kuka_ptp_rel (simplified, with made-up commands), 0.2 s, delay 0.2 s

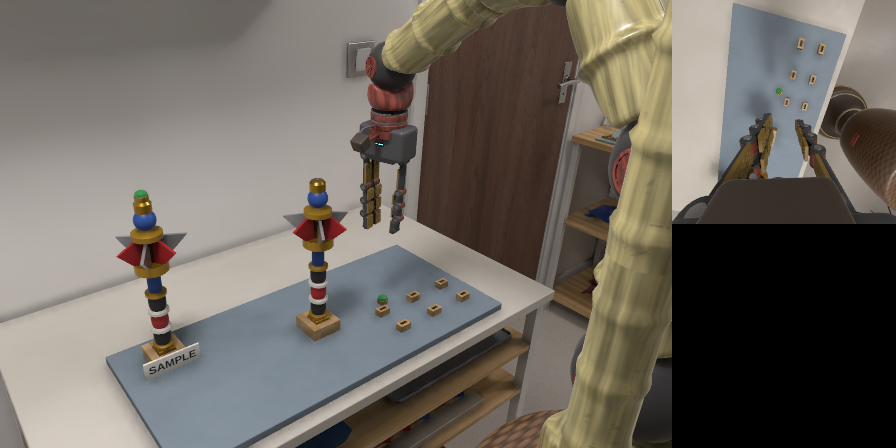R joints 10 5 26 90 1 59 60, 570 -95 1007, 0 1 -100, -94 -33 0, 36. Torso joints 139. Base. Camera -172 520 1471, 74 -51 -44, -56 -83 1

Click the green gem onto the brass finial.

PTP_REL {A1 0.79, A2 3.68, A3 1.85, A4 -1.21, A5 0.27, A6 -4.20, A7 -4.53}
